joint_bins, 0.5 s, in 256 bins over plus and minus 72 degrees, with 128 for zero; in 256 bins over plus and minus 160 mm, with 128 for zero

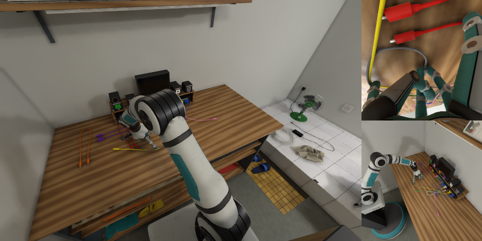R joints -19 39 93 -27 43 87, 665 121 18, 22 -26 -94, 61 -71 34, 17, tips 0 28 100, 107 -37 132, 12 14 151, -3 -1 144, -107 -36 133. Torso joints 583. Base. Camera 19 154 735, 67 -30 -68, -41 -91 0

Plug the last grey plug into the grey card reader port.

128 128 128 128 128 128 4 128 128 128 128 128 128 128 128 128 128 128 128 128 128 128 128 128 128 128
